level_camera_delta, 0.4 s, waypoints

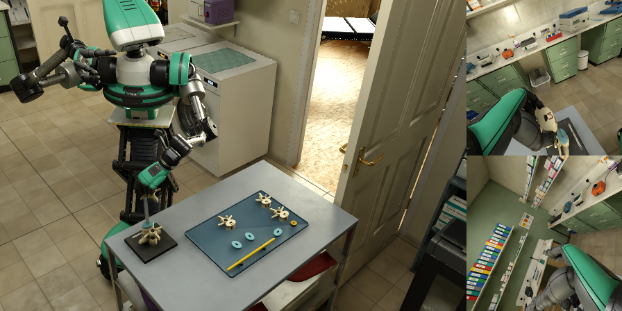R -376 489 1203, 94 -10 -32, -29 24 -93, 96, tips 15 -12 123, 21 106 124, 4 106 125, -13 107 122, -28 104 102. L -266 921 1125, -21 95 23, 74 0 68, 28, tips 15 -16 124, 14 -73 125, 6 -45 63, -10 -43 55, -22 -42 51. Base. Camera 1190, 3 56 83, 100 -5 0

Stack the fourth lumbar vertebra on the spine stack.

R499500500500500500500 L494520506499500499484t501486498i503514497m500500500r500501501l500500500 B500500499
